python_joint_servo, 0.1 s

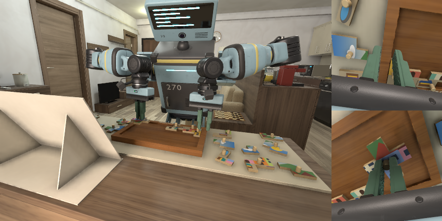R joints 128 30 -96 104 -86 86 -90, 494 -106 96, 1 0 -100, -28 -96 0, 11. L joints 136 35 -109 103 -80 78 57, 510 156 89, -1 0 -100, -14 -99 0, 21. Torso joints 342. Base. Camera 1079 165 296, -93 -26 -26, -27 96 2
right.servo_j([2.237, 0.519, -1.682, 1.813, -1.494, 1.495, -1.570])
right.gripper.move(0.011)
left.servo_j([2.375, 0.604, -1.894, 1.792, -1.395, 1.355, 0.991])
left.gripper.move(0.021)
torso.move(0.342)
base.move(0.000, 0.000, 0.000)

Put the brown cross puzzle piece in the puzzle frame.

right.servo_j([2.229, 0.414, -1.676, 1.840, -1.501, 1.486, -1.402])
right.gripper.move(0.000)
left.servo_j([2.373, 0.641, -1.927, 1.671, -1.389, 1.353, 0.900])
